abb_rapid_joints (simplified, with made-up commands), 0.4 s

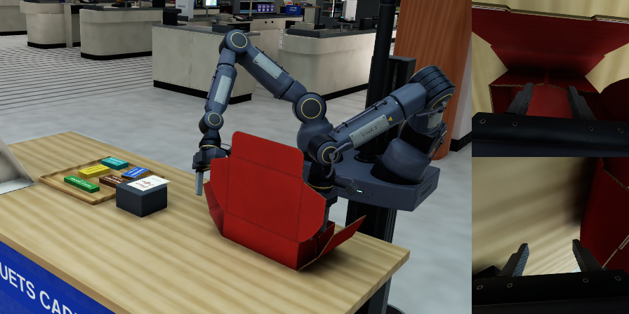R joints 53 38 33 110 -1 13 -23, 504 -296 78, 50 37 -78, 8 88 47, 70. L joints 1 54 22 81 -44 60 -55, 546 102 85, 0 1 -100, 100 -9 0, 55. Torso joints 531. Base. Camera 1685 635 702, -77 -54 -32, -59 81 5
T_ROB_R: MoveAbsJ [53.3,37.7,32.7,109.5,-0.6,12.8,-23.5], v10, fine, tool0;
T_ROB_R: g_MoveTo 69.9;
T_ROB_L: MoveAbsJ [1.2,54.3,21.6,81.2,-44.5,60.1,-55.2], v10, fine, tool0;
T_ROB_L: g_MoveTo 55.1;
Set_torso [530.5];
Set_base [0.0,0.0,0.0];

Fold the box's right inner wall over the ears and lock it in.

T_ROB_R: MoveAbsJ [41.4,31.3,28.3,114.0,1.8,10.5,-15.4], v200, fine, tool0;
T_ROB_L: MoveAbsJ [1.3,54.5,21.5,81.6,-44.5,59.8,-55.1], v10, fine, tool0;
T_ROB_L: g_MoveTo 55.2;
Set_base [0.1,0.1,0.0];
